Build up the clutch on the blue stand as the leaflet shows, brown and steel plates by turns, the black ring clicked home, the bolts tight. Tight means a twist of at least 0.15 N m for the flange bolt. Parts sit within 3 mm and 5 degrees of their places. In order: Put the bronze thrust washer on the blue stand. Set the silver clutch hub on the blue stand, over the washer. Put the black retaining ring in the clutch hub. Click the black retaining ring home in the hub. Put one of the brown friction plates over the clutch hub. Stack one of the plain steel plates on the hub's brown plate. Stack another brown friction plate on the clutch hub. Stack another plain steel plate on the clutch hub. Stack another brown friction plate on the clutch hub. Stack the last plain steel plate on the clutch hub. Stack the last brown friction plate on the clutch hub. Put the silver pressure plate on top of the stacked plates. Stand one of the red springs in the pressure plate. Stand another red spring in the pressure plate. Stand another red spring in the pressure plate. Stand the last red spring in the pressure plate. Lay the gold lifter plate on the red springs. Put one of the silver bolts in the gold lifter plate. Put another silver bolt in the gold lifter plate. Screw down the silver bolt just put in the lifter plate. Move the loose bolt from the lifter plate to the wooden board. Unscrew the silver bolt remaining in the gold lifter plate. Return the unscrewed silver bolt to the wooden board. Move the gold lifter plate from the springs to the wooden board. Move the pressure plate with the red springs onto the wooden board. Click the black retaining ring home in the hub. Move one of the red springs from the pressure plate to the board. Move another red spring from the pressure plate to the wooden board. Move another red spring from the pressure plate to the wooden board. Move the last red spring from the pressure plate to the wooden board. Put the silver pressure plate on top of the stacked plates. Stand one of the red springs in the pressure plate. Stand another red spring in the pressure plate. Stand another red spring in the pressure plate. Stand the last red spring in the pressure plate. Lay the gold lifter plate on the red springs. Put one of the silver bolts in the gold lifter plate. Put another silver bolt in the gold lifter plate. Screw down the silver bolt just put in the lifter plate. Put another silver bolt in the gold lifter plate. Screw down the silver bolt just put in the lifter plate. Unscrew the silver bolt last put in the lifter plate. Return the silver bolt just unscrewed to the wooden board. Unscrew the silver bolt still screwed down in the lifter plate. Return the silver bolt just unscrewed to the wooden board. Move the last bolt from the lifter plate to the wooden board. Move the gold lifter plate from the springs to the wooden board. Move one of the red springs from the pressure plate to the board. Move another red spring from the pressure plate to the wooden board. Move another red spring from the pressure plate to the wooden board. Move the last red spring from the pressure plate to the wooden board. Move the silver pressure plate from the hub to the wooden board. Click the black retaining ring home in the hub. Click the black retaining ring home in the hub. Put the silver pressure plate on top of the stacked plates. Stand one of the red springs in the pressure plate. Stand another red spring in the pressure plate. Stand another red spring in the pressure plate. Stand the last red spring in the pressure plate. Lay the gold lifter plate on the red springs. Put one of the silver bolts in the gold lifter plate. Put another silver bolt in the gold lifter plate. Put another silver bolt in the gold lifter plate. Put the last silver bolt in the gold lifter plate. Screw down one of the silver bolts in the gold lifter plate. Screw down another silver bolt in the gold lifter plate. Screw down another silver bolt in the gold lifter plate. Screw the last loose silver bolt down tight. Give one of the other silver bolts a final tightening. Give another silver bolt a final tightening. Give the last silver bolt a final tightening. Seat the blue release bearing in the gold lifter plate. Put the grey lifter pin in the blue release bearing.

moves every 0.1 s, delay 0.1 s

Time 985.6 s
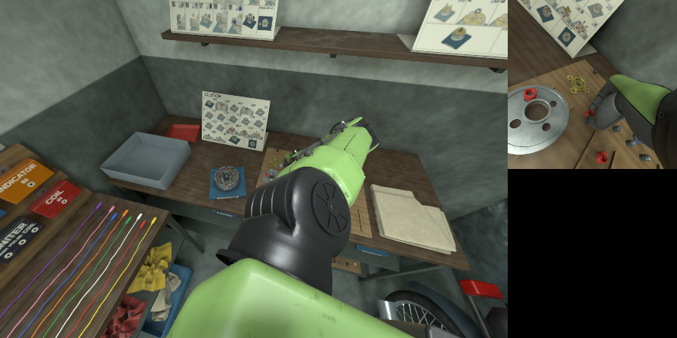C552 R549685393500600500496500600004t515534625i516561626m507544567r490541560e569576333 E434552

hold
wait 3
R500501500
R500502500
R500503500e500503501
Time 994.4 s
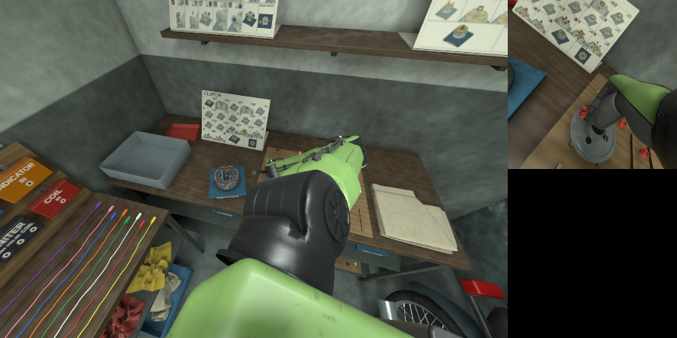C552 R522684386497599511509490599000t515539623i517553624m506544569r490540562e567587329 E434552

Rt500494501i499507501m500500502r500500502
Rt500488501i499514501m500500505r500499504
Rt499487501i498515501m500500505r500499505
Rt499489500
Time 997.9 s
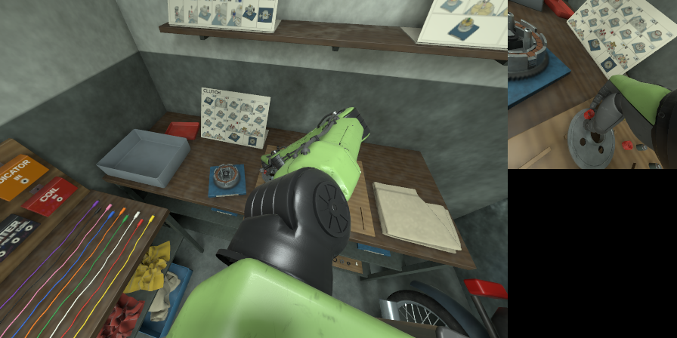C552 R519680386500600500468500595014t515526624i515567625m506544574r490540566e564573338 E434552

hold
hold
Rt500504500i500496500
hold
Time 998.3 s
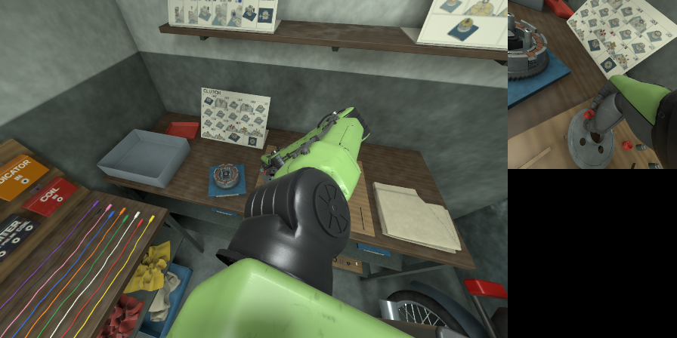C552 R519680386500600500468500595014t515526624i515567625m506544574r490540566e564573338 E434552

R500500499t500504500i500496500
Rt500504500i500496500
Ri500496500
Rt499503500i500495500
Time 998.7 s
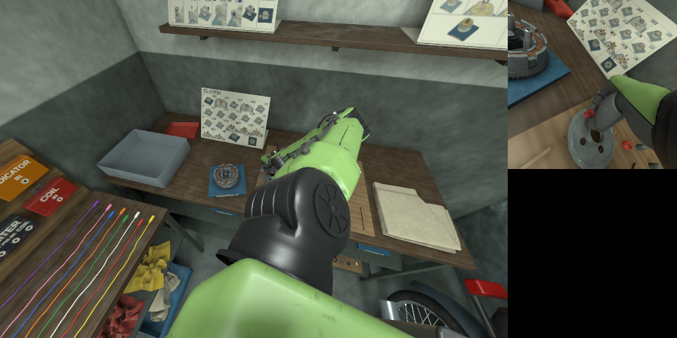C552 R519680386500600500468500595007t515531624i515562625m506544574r490540566e564573338 E434552

Rt500499500i500499500
Rt500504499i501496499m500500499r500500499
Rt501505498i501495498m500500497r500500497
Rt501507498i501494498
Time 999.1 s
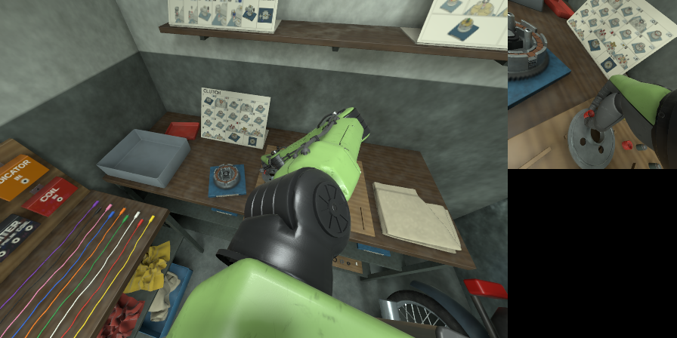C552 R519680386500600500468500595005t515532624i516561626m506544574r490540566e564573338 E434552

Rm500500497r500500497
Rm500500497r500500497
Rt500505499m500500497
R500498500m500500497r500501498
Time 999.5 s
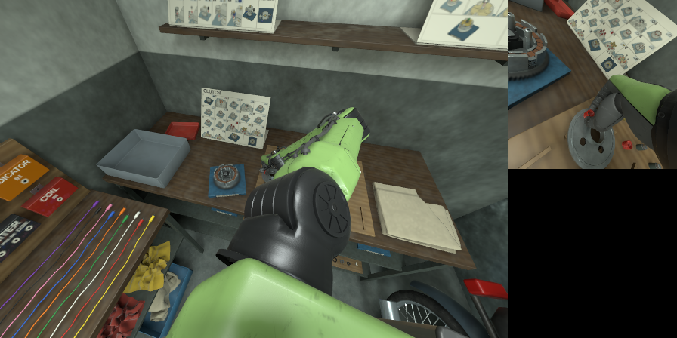C552 R519680386500600500468500595005t515532624i516560625m507544570r490540562e564573338 E434552

R500495500499501499500
R500491500499502498500
R499488500501505496500m500500498r500501499
R498487502503507496500
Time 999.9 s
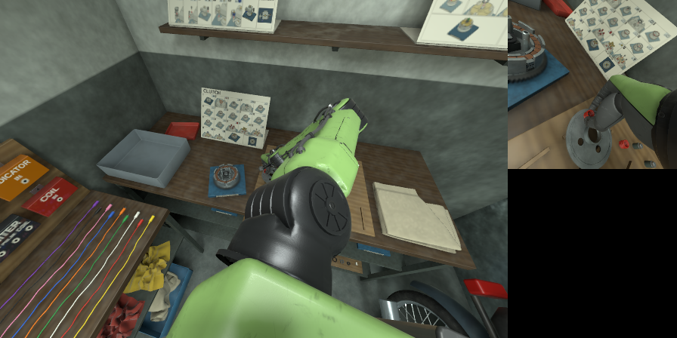C552 R519677386502600499471501596005t515532624i516560625m507544568r490541560e561568341 E434552

R498485515506505496500
R501486528507502497500
R514494534502499499500
R529502533497497501500
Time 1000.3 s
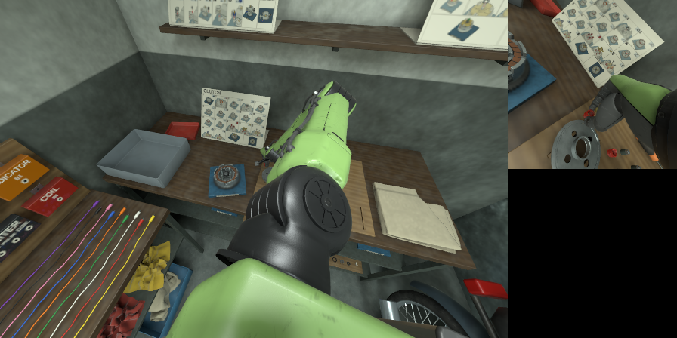C552 R520672394507600507476495597005t515532624i516560625m507544566r490542559e553561347 E434552

R540505528495497502500
R544504522495497503500
R543502517496496503500
R540502512498497502500
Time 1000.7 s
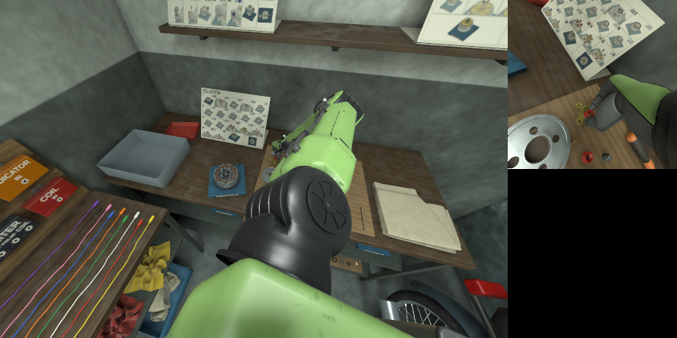C552 R537674405503600500472501596005t515532624i516560625m507544566r490542559e558565344 E434552

R531505505500498502500
R521508500501498502500
R513507499502499501500
R507505499
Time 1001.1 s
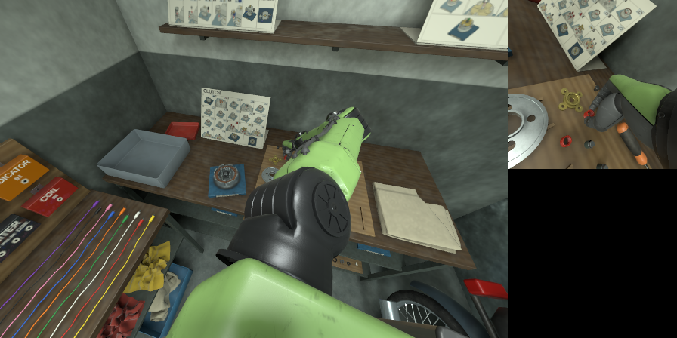C552 R549676407500600499468501595005t515532624i516560625m507544566r490542559e564572338 E434552

R502502499501500500500
hold
hold
hold
R500502499
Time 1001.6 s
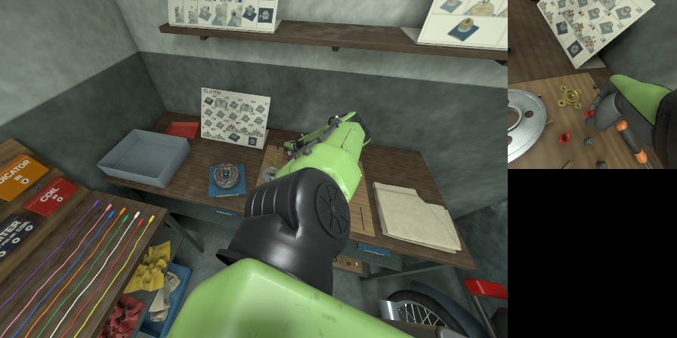C552 R550677407500600500468500595005t515532624i516560625m507544566r490542559e565575337 E434552

R500506499e500507500
R500510500e500510501
R500508501e499508501
hold
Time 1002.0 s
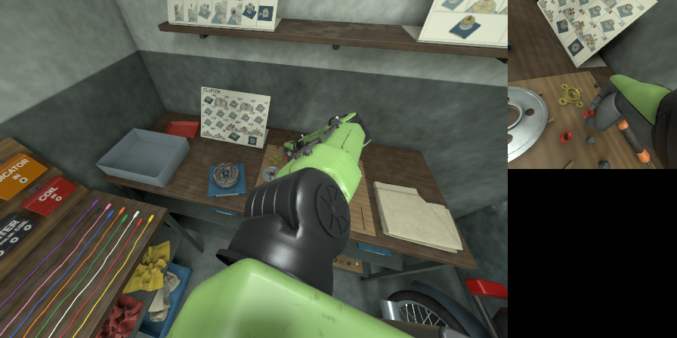C552 R550677407500600501468499595005t515532624i516560625m507544566r490542559e565575336 E434552

hold
hold
Rt501506499i500495499
R500500499
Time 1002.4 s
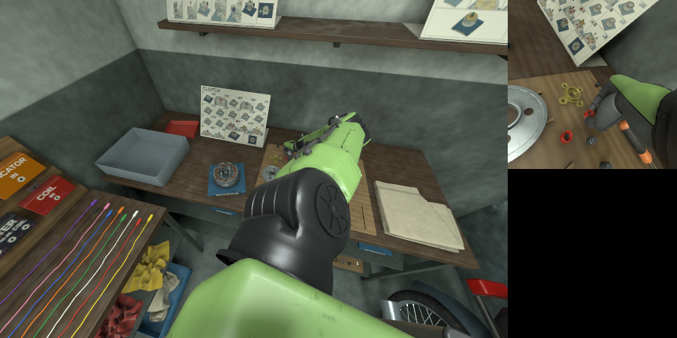C552 R550677407500600501468499595005t515532624i516560625m507544566r490542559e565575336 E434552

hold
hold
hold
hold
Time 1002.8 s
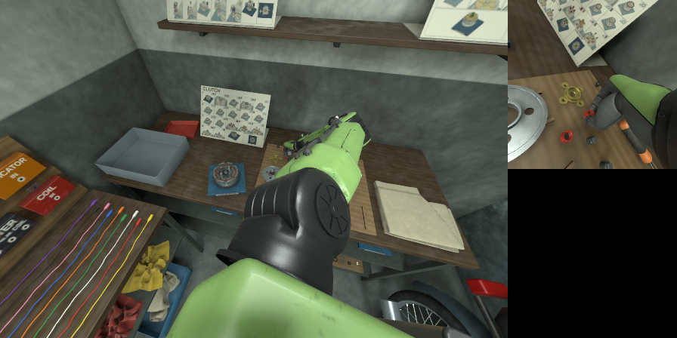C552 R550677407500600500468500595004t516533624i515561626m507544566r490542559e565575336 E434552

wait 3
R500500500
R500502500
R500503500
R500504500e500504500
